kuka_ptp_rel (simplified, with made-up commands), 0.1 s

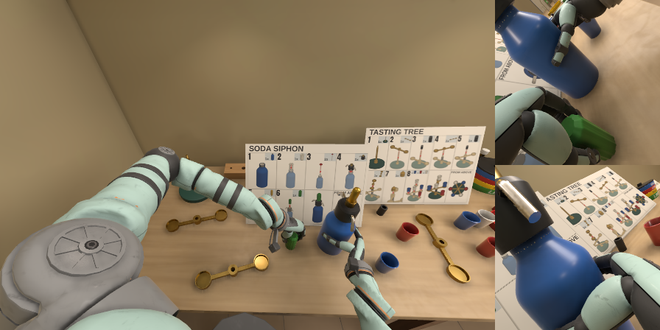R joints 11 7 -32 91 -19 -21 123, 498 15 90, 44 87 -23, 89 -45 -2, 76, tips 15 -4 104, 19 85 104, 5 85 105. L joints 58 55 -85 111 43 -47 66, 422 120 43, 0 0 -100, -77 64 0, 26, tips 12 -17 104, 18 -57 105, 3 -54 105. Torso joints 308. Base. Head 34 38. Camera 95 49 645, 61 44 -66, 56 -83 -4

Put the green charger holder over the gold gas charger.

R: GRIP(61.3)
L: GRIP(11.0)
